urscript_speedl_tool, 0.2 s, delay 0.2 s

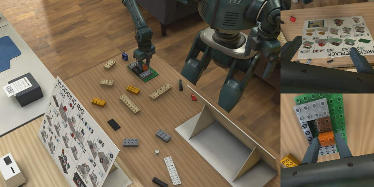R 16 1099 1215, -1 100 1, 77 0 63, 37. L 406 724 811, 0 100 0, 33 0 -95, 110. Base. Camera 1144, 0 73 68, 100 0 0

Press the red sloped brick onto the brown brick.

speedl(in_tool([-0.152, 0.037, -0.098, 0.01, 0.00, 0.22]), a=5) # right
rq_move(145) # right
speedl(in_tool([0.000, 0.000, 0.000, 0.00, 0.00, 0.00]), a=5) # left
rq_move(0) # left
set_base([0.000, 0.000, 0.00])
